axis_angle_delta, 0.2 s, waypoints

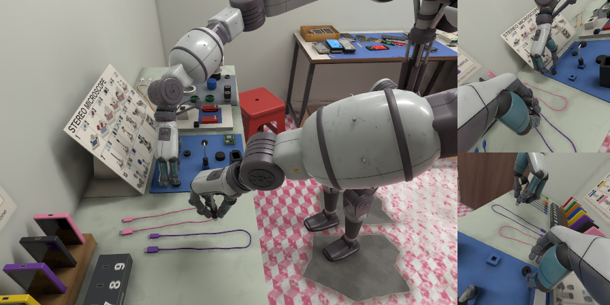R 848 51 860, 0 0 -100, 38 92 0, 33, tips 22 31 153, 33 85 155, 9 85 154. L 778 271 914, 0 0 -100, -78 63 0, 5, tips 21 -44 152, 34 -67 154, 9 -71 154. Base. Camera 881 694 1478, -24 -72 -65, -95 32 -1

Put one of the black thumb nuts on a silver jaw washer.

right position: -0.1 0.1 -0.1; rotation: 0.09 0.08 0.99 0.5; gripper: 3.3; thumb: 0.0 0.0 0.0; index: 0.0 -0.1 0.0; middle: 0.0 0.0 0.0
left position: 0.0 0.0 -0.1; gripper: 0.0; thumb: 0.5 -2.3 -0.8; index: -0.3 1.4 -0.6; middle: -0.1 1.2 -0.6
base: 0.0 0.0 0.0
